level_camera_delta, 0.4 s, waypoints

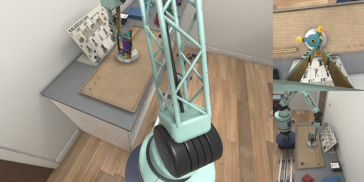R -135 496 849, 0 100 0, -59 0 -81, 36. Base. Camera 718, 0 82 57, 100 0 0

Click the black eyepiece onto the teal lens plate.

R503471502 B500500500
